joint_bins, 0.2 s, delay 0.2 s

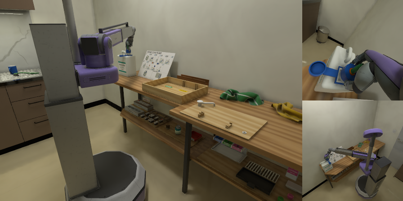R joints -51 96 294 21 -65 -36, 532 713 1062, 0 0 -100, 11 99 0, 48, tips 15 15 122, 24 78 123, 7 78 123, -8 29 64, -18 31 56. Torso joints 686. Base. Camera -177 -1100 1254, 44 82 -37, 88 -48 -2

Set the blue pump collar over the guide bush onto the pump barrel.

117 128 126 71 123 222 79 131 151 117 127 114 125 127 115 123 128 127 122 129 128 124 128 128 128 128
